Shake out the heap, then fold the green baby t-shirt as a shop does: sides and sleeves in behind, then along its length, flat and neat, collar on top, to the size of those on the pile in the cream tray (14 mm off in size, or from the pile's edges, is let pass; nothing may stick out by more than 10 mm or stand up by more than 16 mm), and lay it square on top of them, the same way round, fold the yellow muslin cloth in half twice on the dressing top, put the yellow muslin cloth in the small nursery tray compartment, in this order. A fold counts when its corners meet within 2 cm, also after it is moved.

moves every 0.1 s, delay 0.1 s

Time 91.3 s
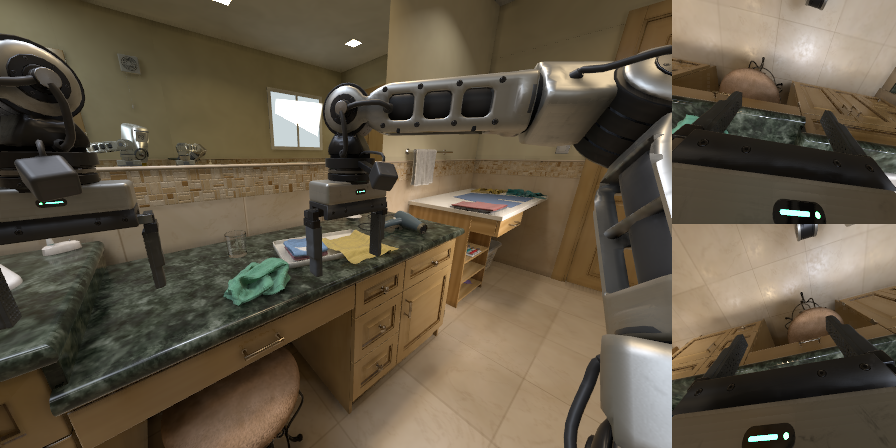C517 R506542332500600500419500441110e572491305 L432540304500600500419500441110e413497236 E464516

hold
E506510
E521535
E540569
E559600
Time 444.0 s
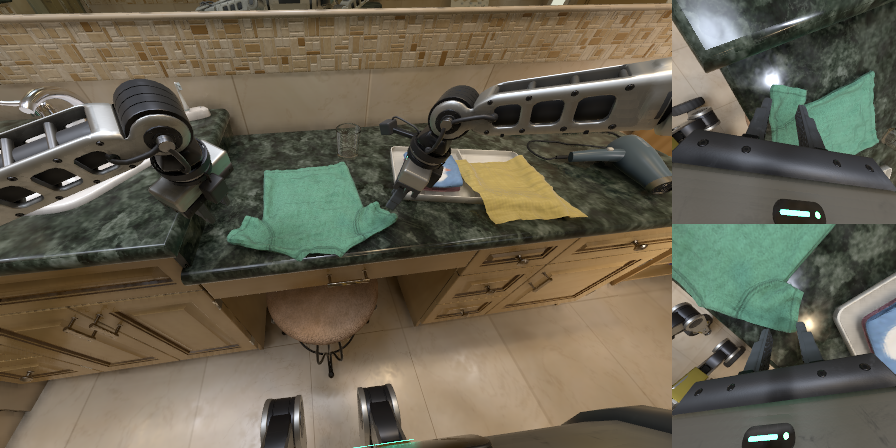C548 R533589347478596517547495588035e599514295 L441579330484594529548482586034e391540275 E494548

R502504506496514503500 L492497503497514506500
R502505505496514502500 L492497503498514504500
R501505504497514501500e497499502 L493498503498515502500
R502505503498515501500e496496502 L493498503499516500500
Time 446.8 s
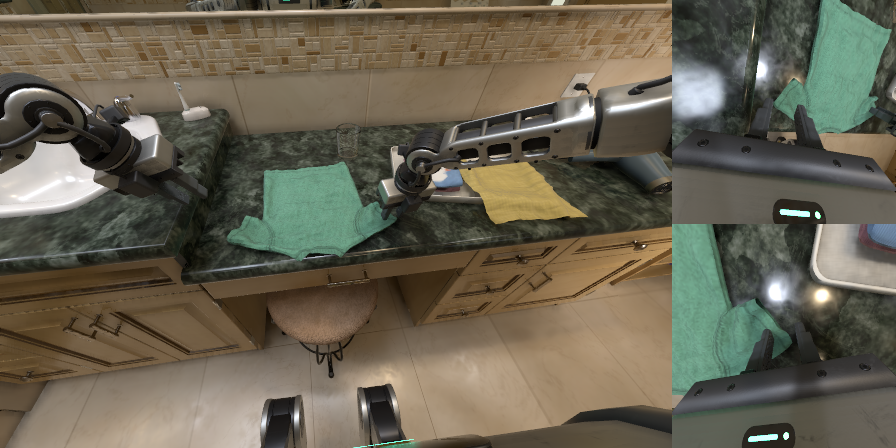C548 R536606352493597525596500527024e592520300 L432575334525590535595470511031e378538256 E494548

R498502499500500500492
R497501499
R497501498500500500492
R496502498
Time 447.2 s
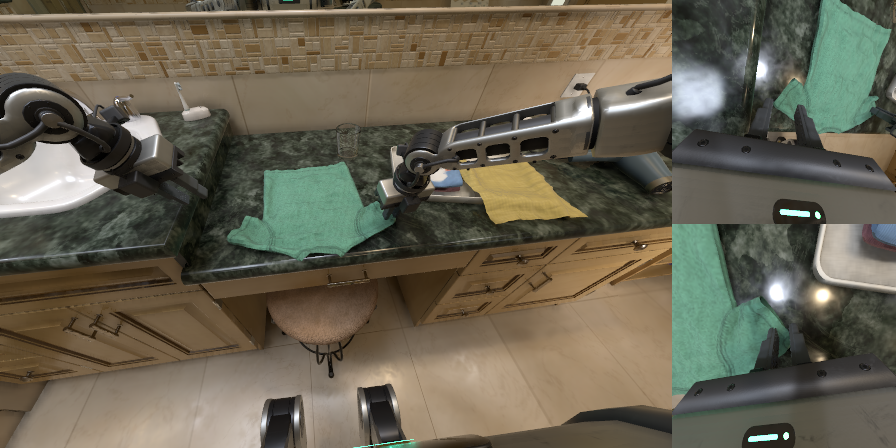C548 R535606351493597525596500527007e592520301 L432575334525590535595470511031e378538256 E494548

R496502499500500499497
R496502499
R497502499
R497502499
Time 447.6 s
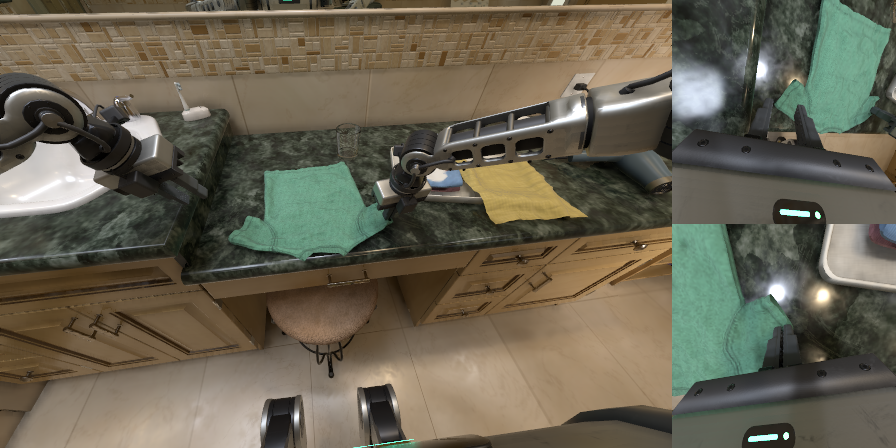C548 R533606351494596525596499527002e590520301 L432575334525590535595470510031e378538256 E494548

hold
hold
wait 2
R498496499
R496490498
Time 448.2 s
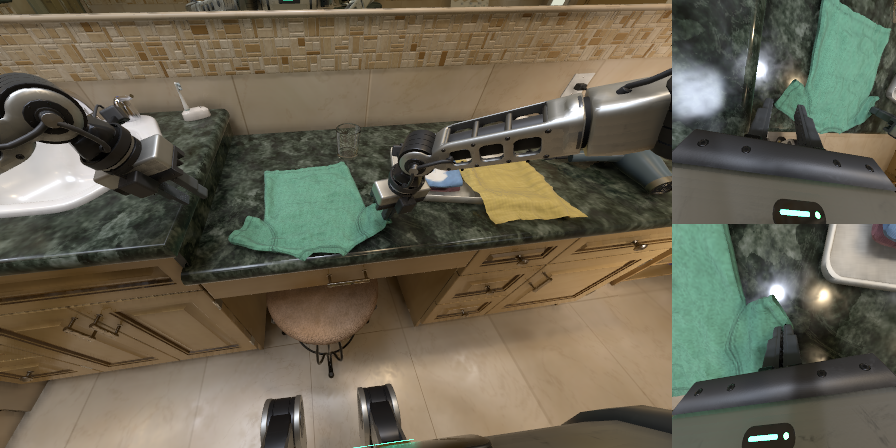C548 R533605351494597525596499527002e590519301 L432575334525590535595470511031e378538256 E494548

R494484499500501501500
R493481499
R492481499500501500500
R490481498e493487501
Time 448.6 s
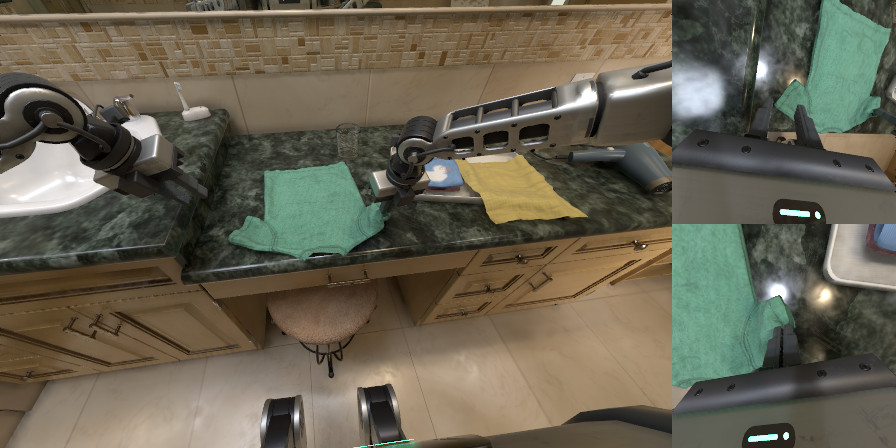C548 R530598350493597525597500526002e590516301 L432575334525590535595470511031e378538256 E494548

R489481498500501499500
R487481498500502498500
R485481498501502497500
R482482497501502496500
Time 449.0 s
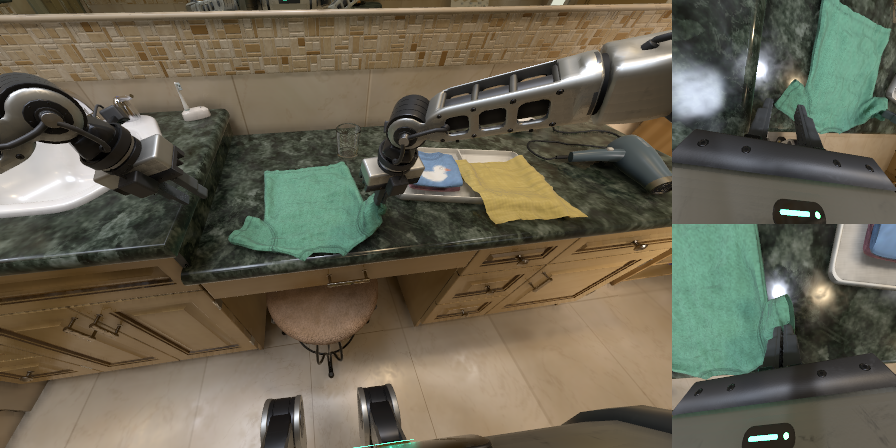C548 R524590349496596526597497524002e585511302 L432575334525590535595470511031e378538256 E494548

R482484496501502495500
R481487497501502495500
R481490497501503496500
R481493497501503496500
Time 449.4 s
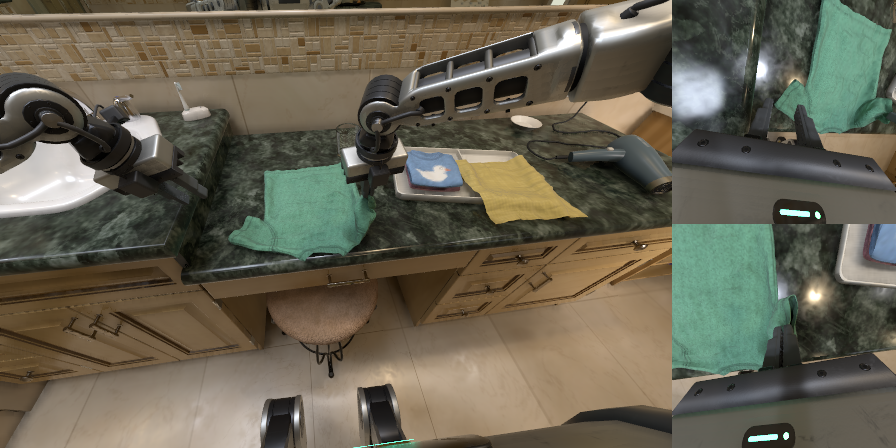C548 R516584348504596527597490520002e576507304 L432575334525590535595470511031e378538256 E494548

R482494497501503496500
R481495497501503497500
R481496497501503497500
R480498496500502496500
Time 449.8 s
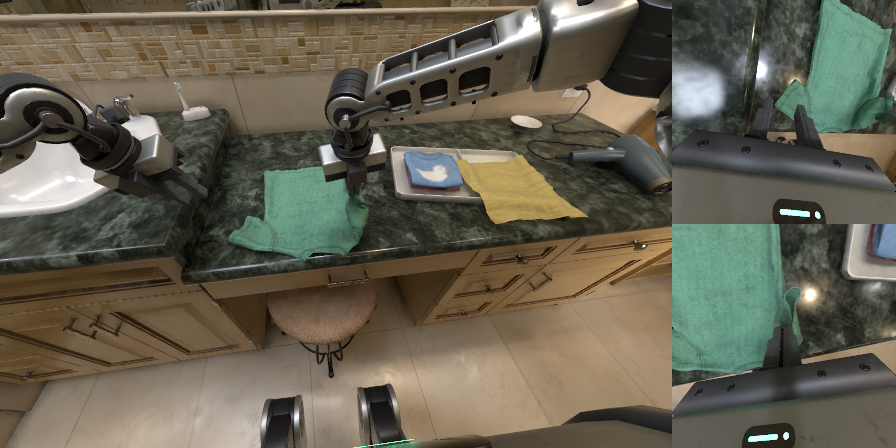C548 R508582346510595528598485516002e566505306 L432575334525590535595470511031e378538256 E494548

R480500496500502496500
R480503497501503495500
R481505497501503495500
R481507496501502495500
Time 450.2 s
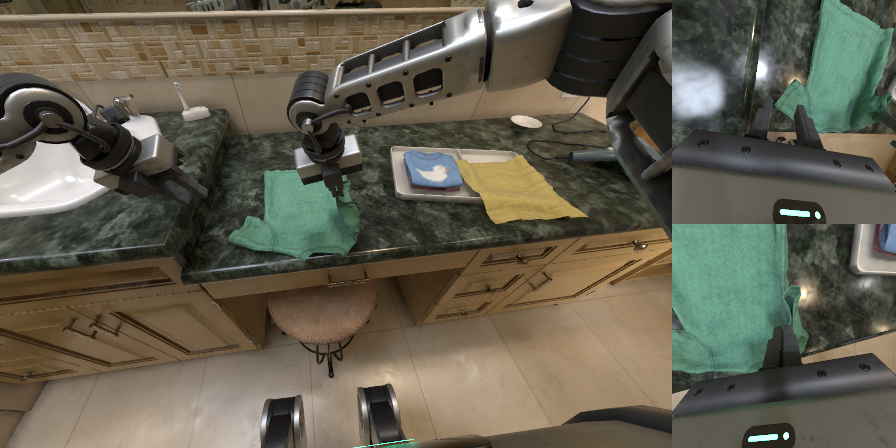C548 R500583345518594528597478512002e554506307 L432575334525590535595470511031e378538256 E494548

R481508497501502496500
R482510497501502496500
R484512497501502495500
R484513497501502495500
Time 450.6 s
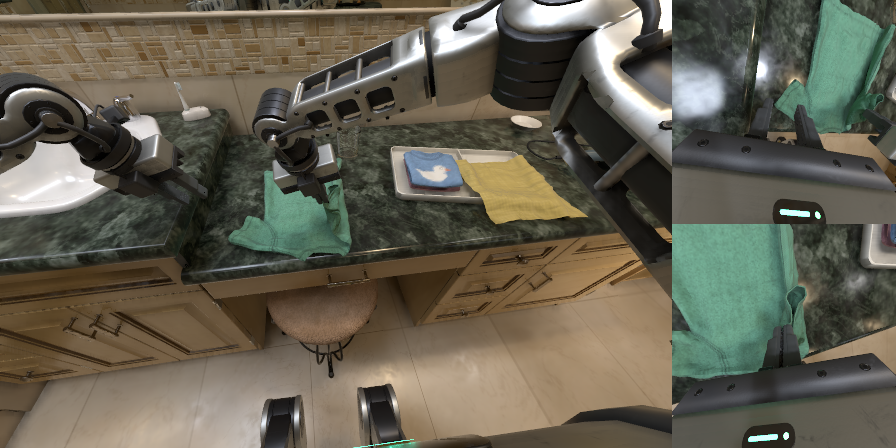C548 R492587344525592529595471509002e542510307 L432575334525590535595470511031e378538256 E494548

R484515497501502495500
R486516498501502495500
R489515498501502496500
R491512498500502497500
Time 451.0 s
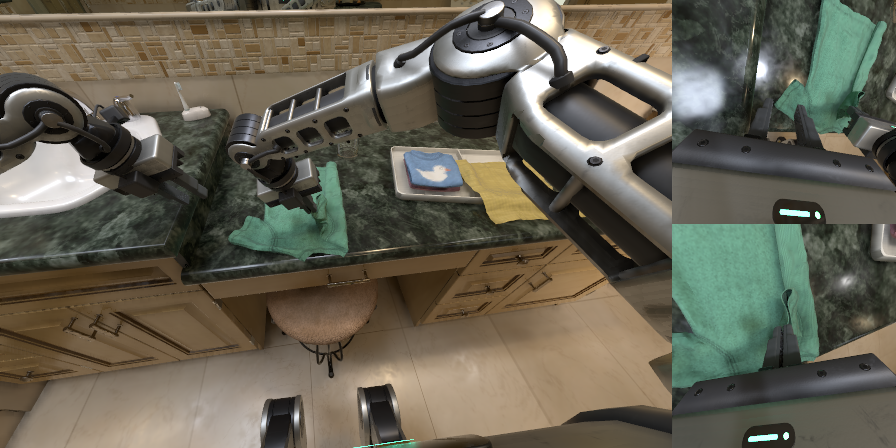C548 R486593342533590529593465505002e532516305 L432575334525590535595470511031e378538256 E494548

R494507499500501498500
hold
hold
hold
R499504501500500499500
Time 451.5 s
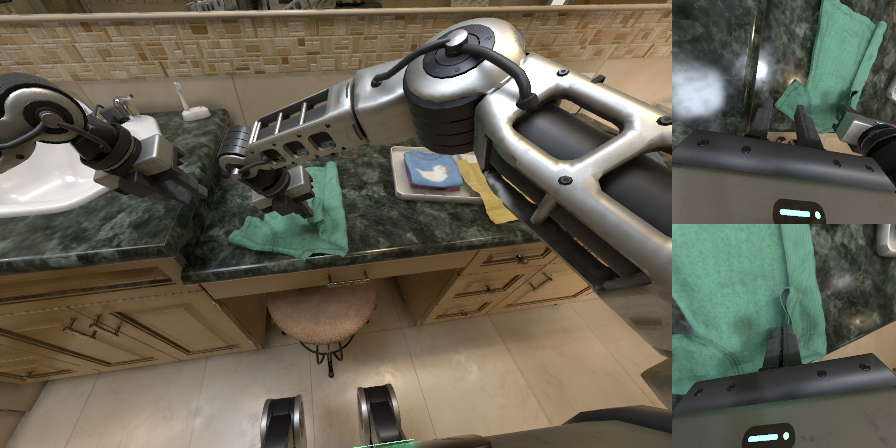C548 R484595342534589529593463504002e529518305 L432575334525590535595470511031e378538256 E494548

R497509501501501497500
R495513501501501496500e488519497
R494513500500501496500e490524497
R495511500500501497500e490521497
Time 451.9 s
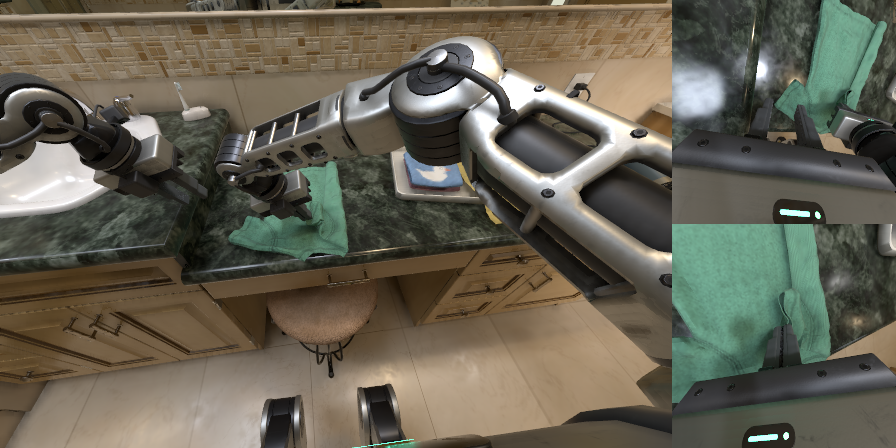C548 R483599343538588529591459503002e524525304 L432575334525590535595470511031e378538256 E494548

R496508501501501498508 Le499497499
R497503500
R499498500500501499510
R499497500
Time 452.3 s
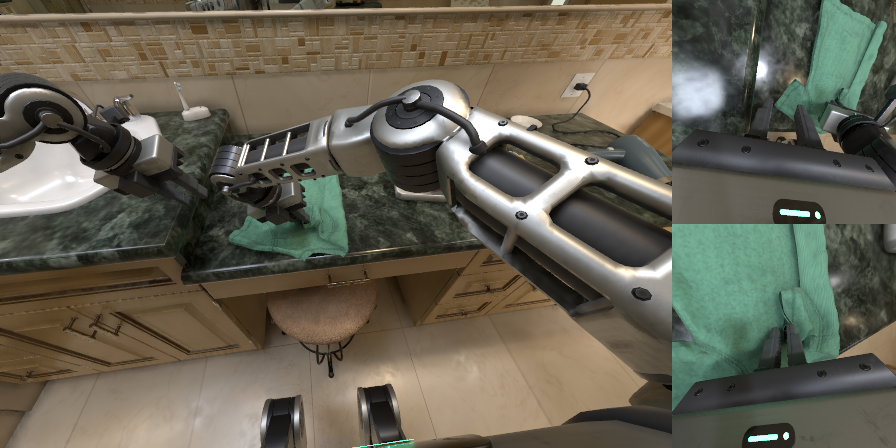C548 R482602343541587529590457502020e522528302 L432575334525590535595470510031e378537256 E494548

R499495500500500500504
R498494500500499501500
R496494499500499502503
R494494499500500503500
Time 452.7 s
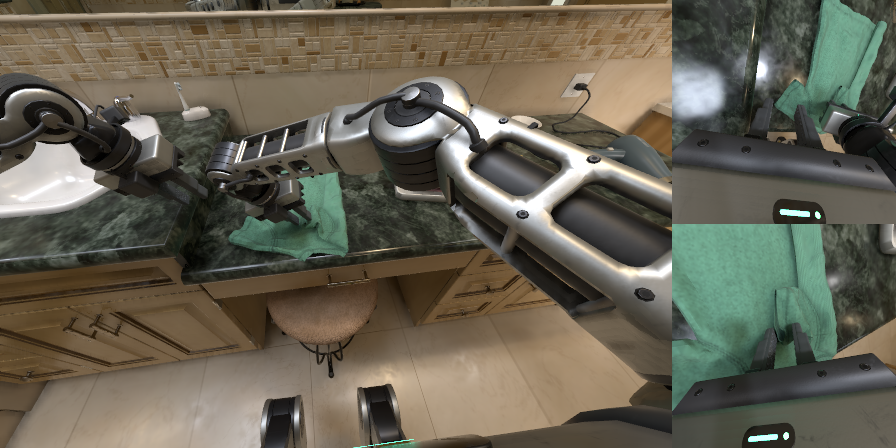C548 R481599343541587529590457502027e522527302 L432575334525590535595470511031e378537256 E494548

R493493499500500504500
R494494499499500504500
R495496499499500503500
R497498500
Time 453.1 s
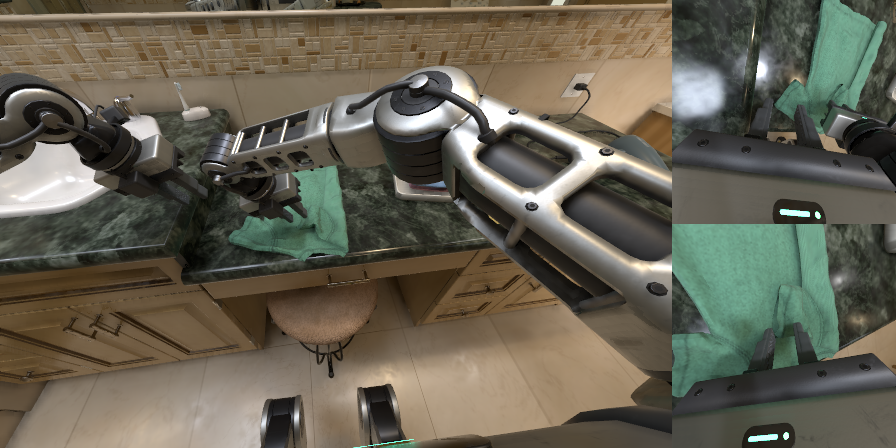C548 R478597342536589528592462502027e523525303 L432575334525590535595470511031e378537256 E494548

hold
hold
R499495502501498503500
R499489505502497506503
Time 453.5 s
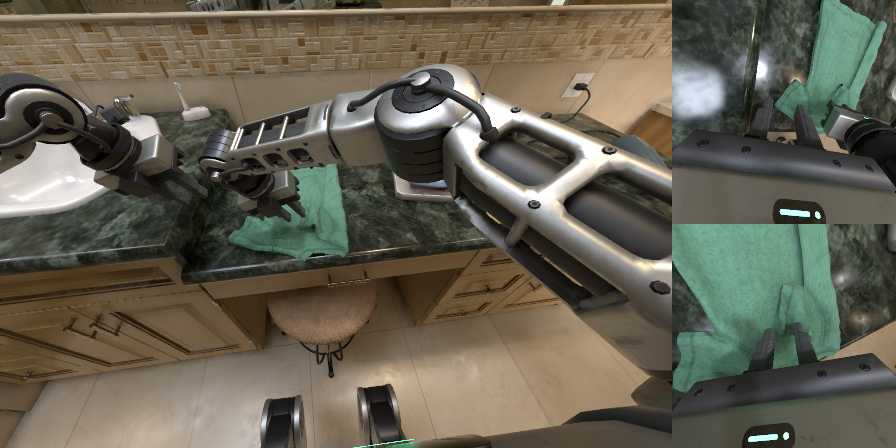C548 R478596342535589528593463503027e524524303 L432575334525590535595470511031e378538256 E494548

R500484507503497508500
R499483508503497508500
R499485510503497508500
R500489511503496509500
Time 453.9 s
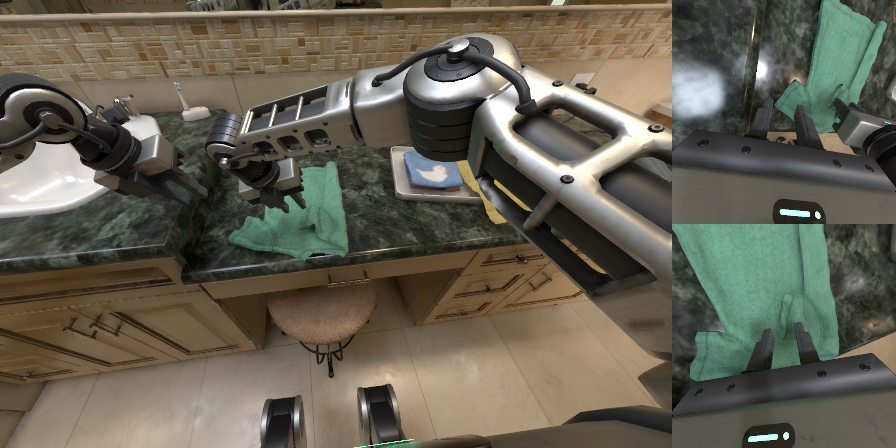C548 R477590345523591533596473506030e531519306 L432575334525590535595470510031e378537256 E494548

R501493514504496509500
R503496517505496508503
R505498521506495508500
R508499525507494508500
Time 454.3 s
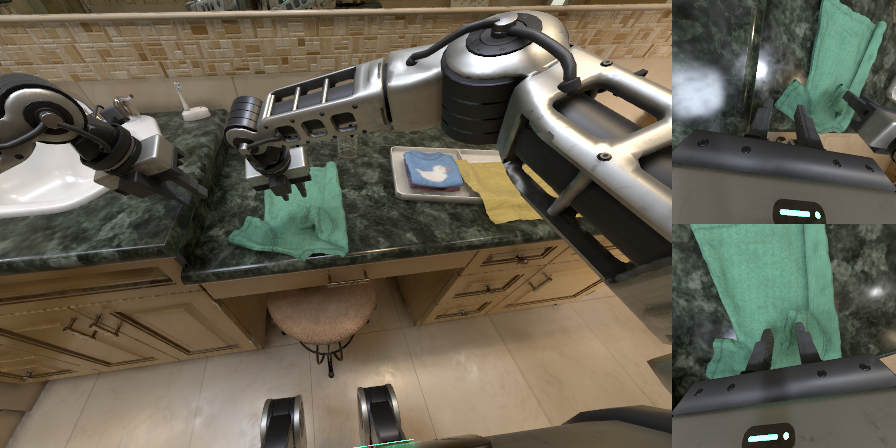C548 R478587352509591540598485511033e540517308 L432575334525590535595470511031e378537256 E494548

R509499529508494508500
R510499530508495507500
R510498531508495507500
R511498532508495506500
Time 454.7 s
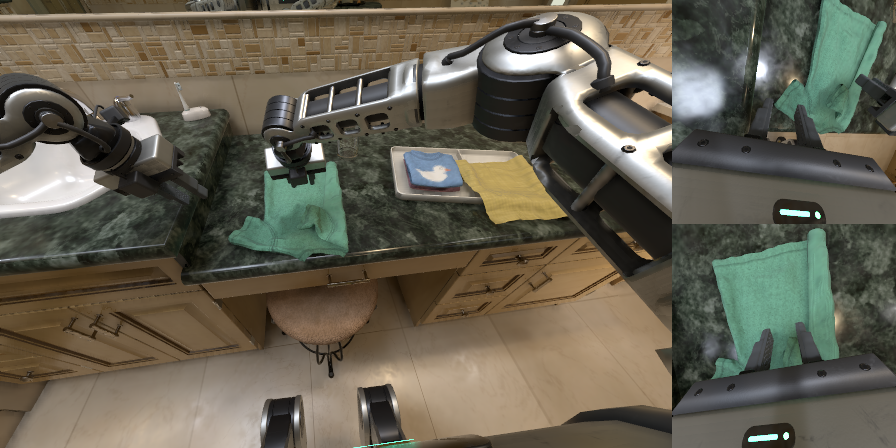C548 R482586364496586551598495518033e549518309 L432575334525590535595470511031e378537256 E494548

R510498531508495505500
R509499530508496505500
R509500530508496504500
R508502530508497503500
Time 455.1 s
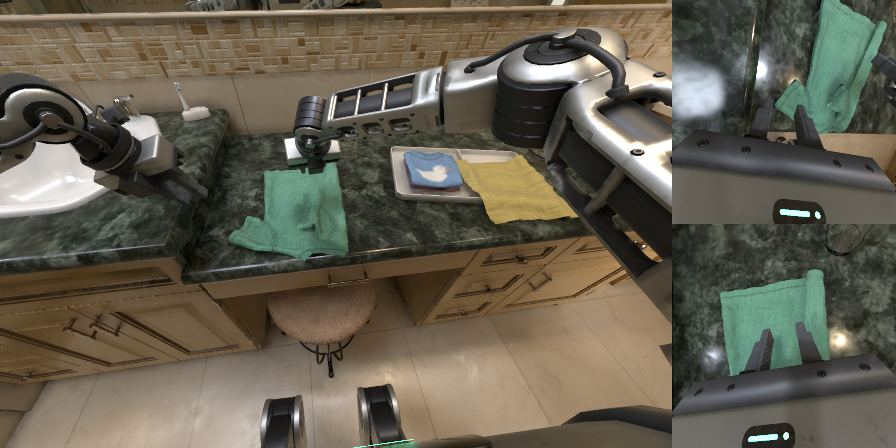C548 R486586377485579560597500524033e554521310 L432575334525590535595470511031e378537256 E494548

R508504530508497503500
R507506530508497502500
R507507529508498502500
R506507526508498502500
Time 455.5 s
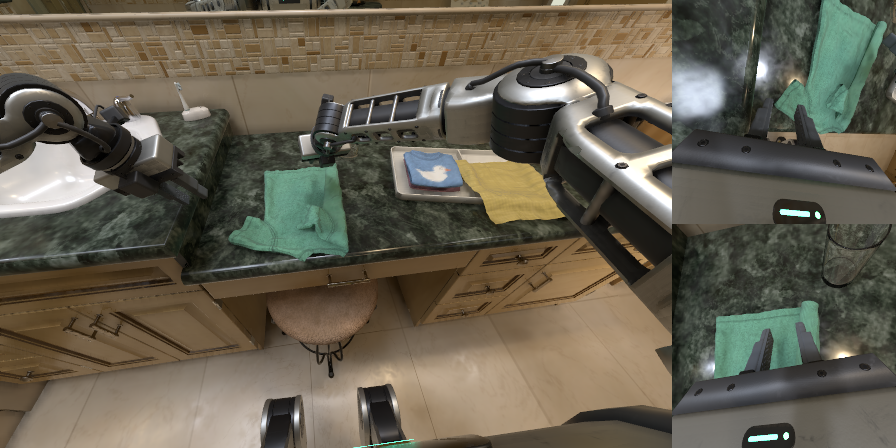C548 R489588390480571568596500528033e554527310 L432575334525590535595470511031e378537256 E494548

R506506523506498502500
R504505518505498501500
R502502510
R500501503
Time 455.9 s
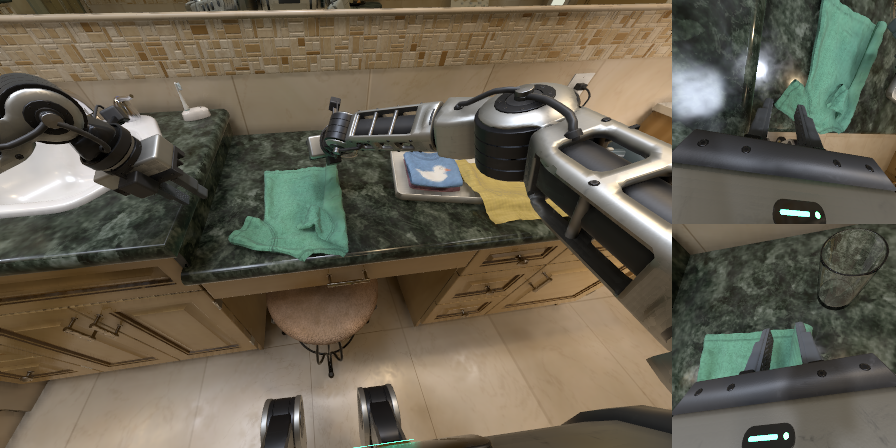C548 R491590399477565573595500531033e552532310 L432575334525590535595470511031e378537256 E494548

hold
hold
R503507502501500501494
R505514504502500501489
